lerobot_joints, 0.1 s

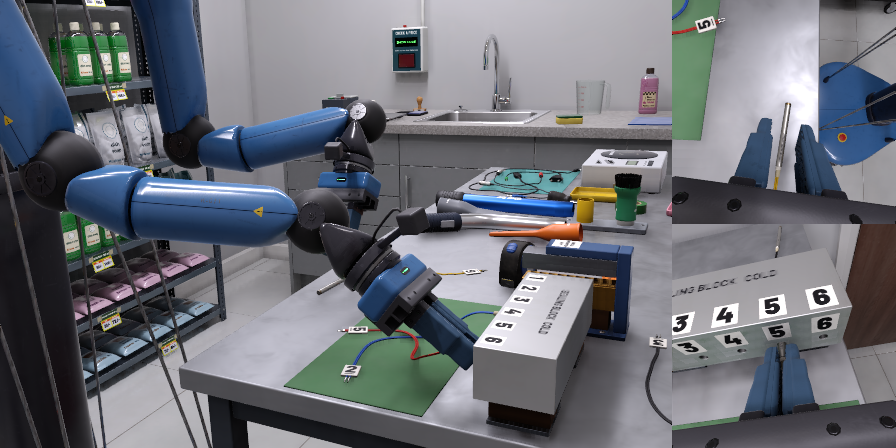R joints -14 15 70 -24 -35 -149, 692 -120 52, 81 -5 -59, -6 -100 -1, 7. L joints 11 -2 104 34 -108 77, 408 160 64, -4 -54 -84, -98 17 -6, 26. Torso joints 801. Base. Camera 855 -806 382, -40 88 -25, 91 41 -4
{"right_j1.pos": -13.8, "right_j2.pos": 15.3, "right_j3.pos": 70.3, "right_j4.pos": -24.4, "right_j5.pos": -35.3, "right_j6.pos": -149.1, "right_grip.pos": 7, "left_j1.pos": 11.1, "left_j2.pos": -1.9, "left_j3.pos": 104.0, "left_j4.pos": 33.6, "left_j5.pos": -108.5, "left_j6.pos": 77.2, "left_grip.pos": 27, "t1.pos": 801.1, "forward.pos": 0.0, "left.pos": 0.0, "turn_left.pos": 0.0}

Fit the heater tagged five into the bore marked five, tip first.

{"right_j1.pos": -13.8, "right_j2.pos": 15.4, "right_j3.pos": 70.1, "right_j4.pos": -24.4, "right_j5.pos": -35.1, "right_j6.pos": -149.0, "right_grip.pos": 0, "left_j1.pos": 11.1, "left_j2.pos": -1.8, "left_j3.pos": 103.9, "left_j4.pos": 33.6, "left_j5.pos": -108.5, "left_j6.pos": 77.2, "left_grip.pos": 27, "t1.pos": 801.1, "forward.pos": 0.1, "left.pos": 0.0, "turn_left.pos": 0.0}
